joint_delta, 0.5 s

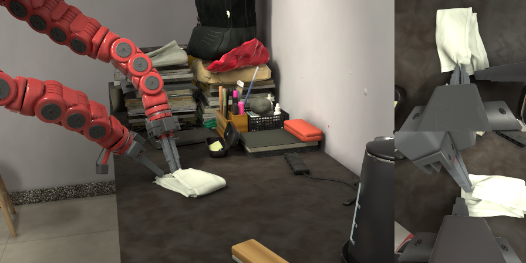R joints -14 -2 6 19 35 -10 -32, 513 -73 16, 61 32 -73, 47 -88 0, 0. L joints -52 11 17 5 63 -16 -71, 561 -66 17, 18 -42 -89, -92 -39 0, 3. Torso joints 868. Camera 415 -1273 474, 16 95 -28, 98 -18 -5

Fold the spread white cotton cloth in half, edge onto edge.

R502492507505517501498500 L505502497497498501492499
